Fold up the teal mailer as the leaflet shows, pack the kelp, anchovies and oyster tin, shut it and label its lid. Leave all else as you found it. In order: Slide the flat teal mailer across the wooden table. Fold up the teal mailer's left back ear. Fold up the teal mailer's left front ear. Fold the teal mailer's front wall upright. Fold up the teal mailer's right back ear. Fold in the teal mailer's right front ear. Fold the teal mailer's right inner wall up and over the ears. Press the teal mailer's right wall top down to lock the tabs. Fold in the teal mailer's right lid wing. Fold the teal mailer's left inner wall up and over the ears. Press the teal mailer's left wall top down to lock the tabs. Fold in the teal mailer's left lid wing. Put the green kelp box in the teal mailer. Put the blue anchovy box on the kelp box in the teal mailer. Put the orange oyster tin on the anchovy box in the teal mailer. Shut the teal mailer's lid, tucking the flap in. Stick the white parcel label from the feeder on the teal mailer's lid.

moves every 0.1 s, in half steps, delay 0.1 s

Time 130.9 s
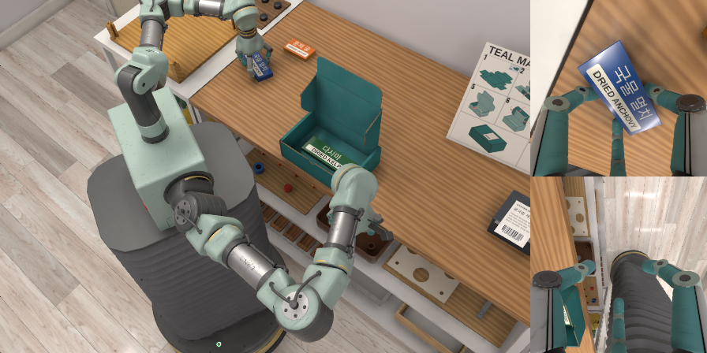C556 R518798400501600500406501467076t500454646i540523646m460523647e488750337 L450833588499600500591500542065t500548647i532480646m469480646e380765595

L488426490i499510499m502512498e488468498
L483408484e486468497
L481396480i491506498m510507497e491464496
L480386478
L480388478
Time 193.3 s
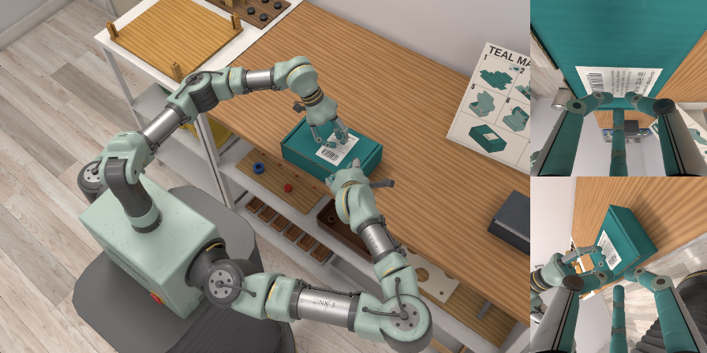C556 R518796444498565576456568441019t500483646i515509647m485509646e535755331 L514809482540588474516521596018t500518647i515491647m486492646e421769502

L480520476
L488522488
L493524495
L494524499
hold
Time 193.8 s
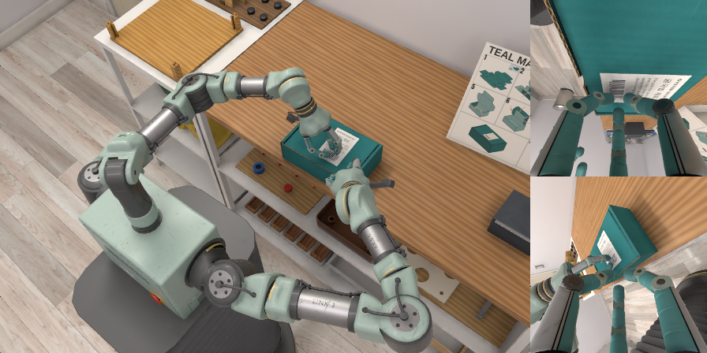C556 R518796444498565576456568441019t500483646i515509647m485509646e535755331 L510813477539588474516521596016t500517647i514492646m486492646e418773504

hold
L496508497
L496508497
R498498500 Li501500501
Lt500503502
Rt500495500i504502499m497502500 L494504497t500508502i506498501m496498500
Rt500487500i511506499m489506500 L490482498t500519502i515493501m489493500
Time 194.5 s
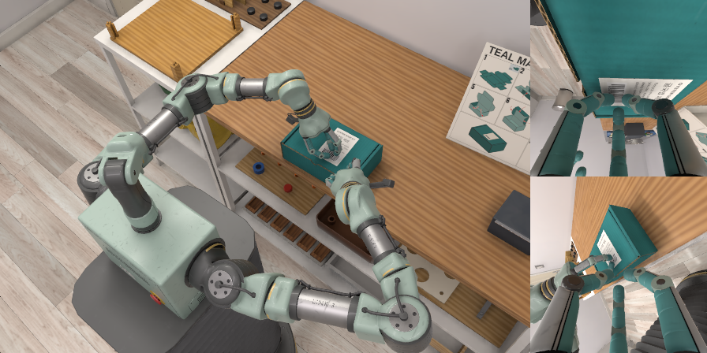C556 R518796444498565576456568441019t500483646i515509647m485509646e535755331 L510814477540588474517521596014t500514646i513492646m486492646e417774505

Rt500480500i517510500m483510500 L482460501t500527501i525487500m482490500e493482505
L459442512t500532500i526486499m485491500e476472518
L435436518t500516499i511493499e452476529
L405442527t500500499i500499500
L386450531t500492501i495502501
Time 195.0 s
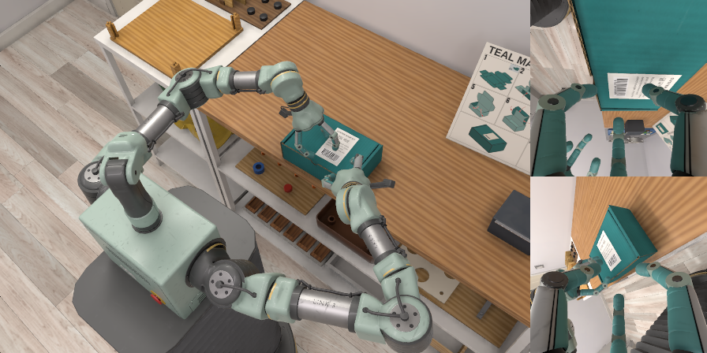C556 R518796444498565576456568441058t500462646i532518647m468519646e535755331 L503807479539588474516521596068t500546646i538479646m468481647e414771507

L375456537t500493501
L369460538
L369460538t500499500
L373462535
L406472525
